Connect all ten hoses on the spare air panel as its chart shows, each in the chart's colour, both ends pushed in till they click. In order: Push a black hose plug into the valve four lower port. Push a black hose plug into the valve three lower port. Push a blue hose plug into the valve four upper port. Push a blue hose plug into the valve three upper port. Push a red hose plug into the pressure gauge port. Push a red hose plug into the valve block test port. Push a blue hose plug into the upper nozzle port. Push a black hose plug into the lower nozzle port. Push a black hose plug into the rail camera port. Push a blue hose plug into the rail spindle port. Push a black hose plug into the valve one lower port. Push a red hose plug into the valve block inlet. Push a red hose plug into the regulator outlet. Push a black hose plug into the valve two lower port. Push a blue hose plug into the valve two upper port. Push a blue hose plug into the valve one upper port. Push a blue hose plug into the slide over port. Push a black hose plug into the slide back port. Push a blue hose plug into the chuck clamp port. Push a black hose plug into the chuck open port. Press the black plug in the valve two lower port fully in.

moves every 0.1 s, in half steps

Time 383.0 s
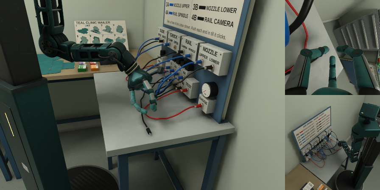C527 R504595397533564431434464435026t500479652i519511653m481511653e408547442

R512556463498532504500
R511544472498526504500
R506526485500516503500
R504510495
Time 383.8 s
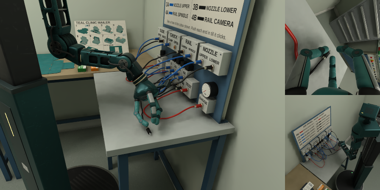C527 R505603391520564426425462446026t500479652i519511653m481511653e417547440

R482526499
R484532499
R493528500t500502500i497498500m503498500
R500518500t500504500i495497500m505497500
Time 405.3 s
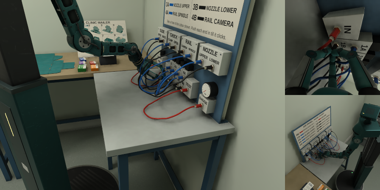C527 R527601497589544489530425441002t500488653i504502647m490506653e432545454

hold
hold
R525500504
hold
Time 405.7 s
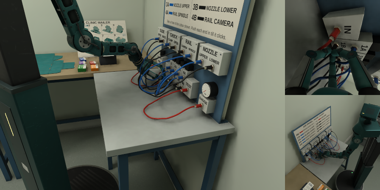C527 R527601497589545489531425441002t500488653i504502647m490506653e432545454

R524498502
R523496500
hold
hold
R518500501
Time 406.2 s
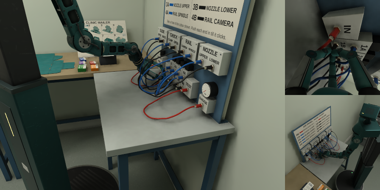C527 R527601497589545489531425442002t500488653i504502647m490506653e432545453

R513500500
R507502500
R502502499
R498502497
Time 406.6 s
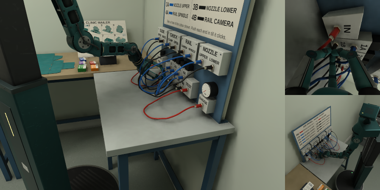C527 R526601497589544490530425441002t500488653i504503648m490506653e431545453

R495504496
hold
Rm508495495
Ri499500500
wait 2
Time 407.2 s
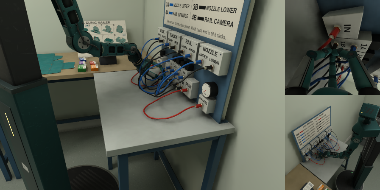C527 R526601497589544490530425441002t500488653i505503649m491505653e430545452

R495502496
R492502496
hold
hold
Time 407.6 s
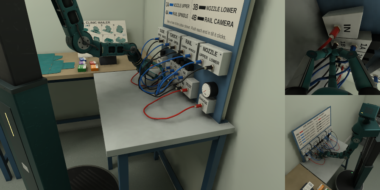C527 R526601497589543490530425441003t500488653i505503649m491505653e430545452

hold
R494506495
hold
R496508495
R498508497t500507497
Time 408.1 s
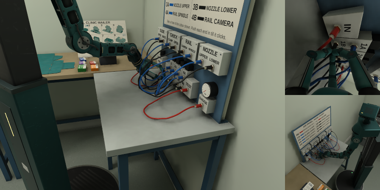C527 R526601497590543490530425441003t500488653i506503649m491505653e430545452

R500506497t500503498i502501501m504498497
R502504499t500497499i507504503m497502499
Rt500492499i511507503m493504499
Rt500492500i512507504m492505500
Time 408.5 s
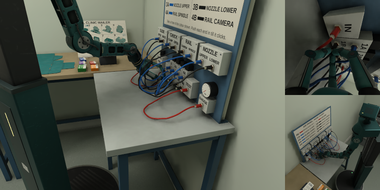C527 R526601497589544490530425441008t500485652i508504649m488507652e430545452

R503502500t500493500i513508504m492505500
R502500503501500502500t500495500i513508505m493504501
R493492508506504505500i514508505
R481486512513508508500i512507505
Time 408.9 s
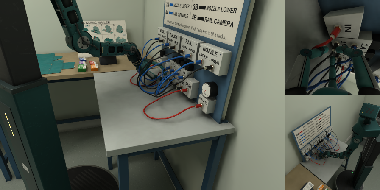C527 R525601497588545489531426440028t500478652i520511653m481511652e430545452

R474484512513510508500i499500500
R474484512512508506500i495497499
R476484511509506506500t500501500m502499500
R477484510509506506500
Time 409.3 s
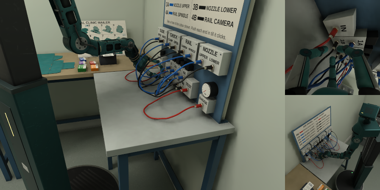C527 R520598499585551489531433432028t500477652i519511653m480512652e427546451

R480484510508506504500t500502500m502499500
R482484509508506504500
R480484507508506504500
R480484507508506504500
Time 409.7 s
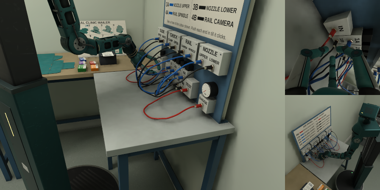C527 R515594501583554488530439427025t500479652i518510653m482511652e425546450

R486488505
Rm501500500
hold
hold
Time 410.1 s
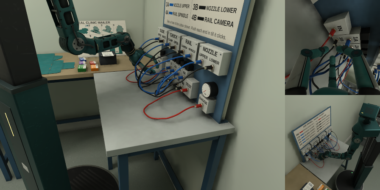C527 R513593502582555488529440425025t500479652i518510653m482510652e424546449

hold
R492492503503502500500
R485484506504502502500
R479478508505504504500
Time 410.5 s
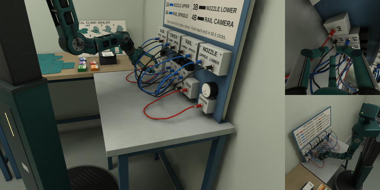C527 R512591503582556488529442424025t500479652i518510653m482510652e424546449

R477476510505504504500
R474474509504504502500
R474472509504502502500
R474468509504502502500
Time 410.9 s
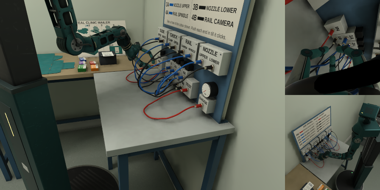C527 R507586505581558488528445421024t500479652i518510653m482510652e422547448

R473464510
R473458510500502500500
R472454509499502498500
R472448506499500498500
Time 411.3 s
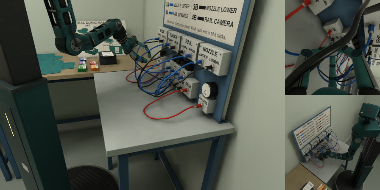C527 R501577507580558488527446421024t500479652i518510653m482510652e421547448

R471442502498498497500
R470436500496496498500
R467430500496494498500t500497501i502501500m497502500
R460424503496490495500t500490501i507504500m492504500
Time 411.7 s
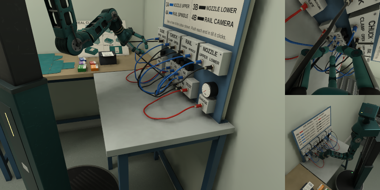C527 R498565506582556487527443423025t500480652i518511653m482510652e421547448

R447422510497488492500t500482500i512507499m488507500
R430422517498484487500t500475499i515509500m485508500
R432430516496484481500t500481499i516509500m484509500
R446442515496486481500t500486500i516509500m484509500
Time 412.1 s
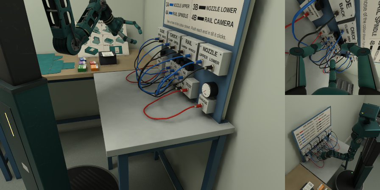C527 R486550508588548494529438427065t500455652i534519653m466520653e419547448

R458448517496488481500t500488501i516509500m484509500
R459458518495488484500t500486501i516509500m484509500
R456464518495490486500t500484500i516509500m484509500
R456470515496492488500t500483500i516509500m484509500
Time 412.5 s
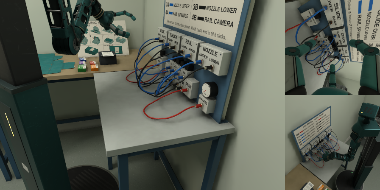C527 R477540512593537501528432432107t500438653i553531653m446531653e417547448

R461474512498494491500t500481499i516509499m485509499
R478486507499498496500t500486500i515508499m486508499
Rt500491500
Rt500494500m495503500
